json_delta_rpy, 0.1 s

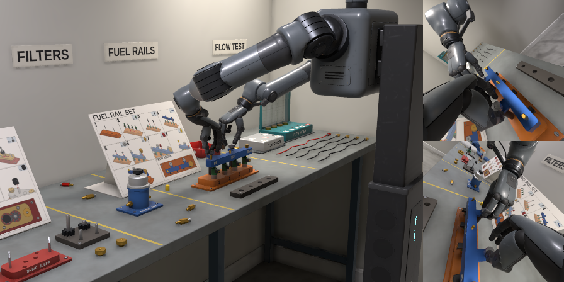R 527 -44 131, 1 1 -100, 55 84 1, 23, tips 18 32 121, 26 71 125, 6 72 124, -13 40 66. L 528 80 123, 1 -1 -100, 12 99 -1, 25, tips 22 -26 123, 26 -72 125, 6 -63 123, -14 -43 57. Base. Camera -554 1516 544, 59 -78 -21, -80 -60 0

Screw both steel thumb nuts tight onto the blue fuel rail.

{"right": {"position": {"x": 0.8, "y": -0.2, "z": -0.3}, "grip": 0.52, "thumb": {"thumb_x": -0.9, "thumb_y": -2.8, "thumb_z": -0.8}}, "left": {"position": {"x": 0.1, "y": -0.1, "z": -0.4}, "grip": 0.38, "index": {"index_x": 0.2, "index_y": 1.1, "index_z": 0.2}, "middle": {"middle_x": 0.0, "middle_y": -0.9, "middle_z": 0.4}}}
